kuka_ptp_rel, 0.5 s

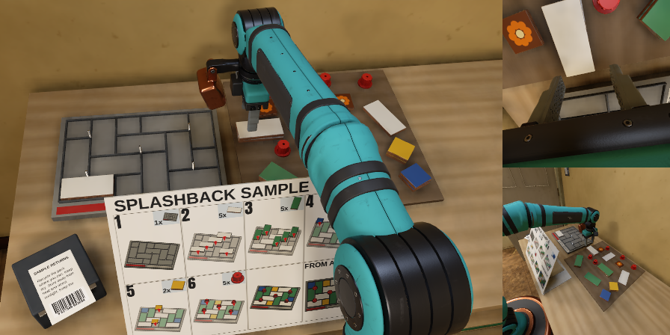R joints 4 13 91 1 76 -86, 782 -43 94, -1 1 -100, -99 14 1, 57. Base. Camera 111 231 884, 54 -24 -81, -32 -95 6

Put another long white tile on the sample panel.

PTP_REL {A1 1.99, A2 0.72, A3 1.11, A4 0.29, A5 -2.27, A6 -2.24}
